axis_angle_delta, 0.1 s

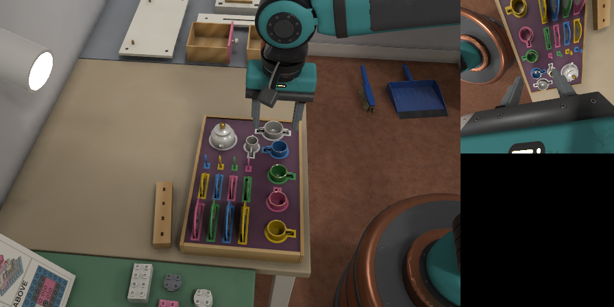R 548 -43 173, 0 0 -100, 100 3 0, 60. Camera 560 504 731, 8 -64 -77, -99 -12 0

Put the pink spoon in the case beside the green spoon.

done
